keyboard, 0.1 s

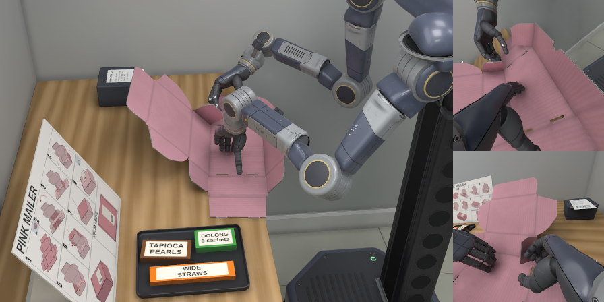R 9 1018 1534, 0 69 -72, -100 0 0, 35, tips 15 21 124, 21 70 125, 4 72 125, -12 72 122, -27 74 109. L 31 1055 1332, -4 97 -24, 13 -23 -96, 96, tips 15 26 115, 21 -120 115, 4 -121 117, -12 -121 113, -28 -117 92. Base. Camera 1080, 0 61 79, 100 -1 0

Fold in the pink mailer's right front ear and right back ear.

R> d7 w22 k1 e1 z6 thumb 0 -3 0 index 0 5 0 middle 0 5 0 ring 0 4 0 little 0 3 0 L> d4 r2 w1 k2 q3 l1
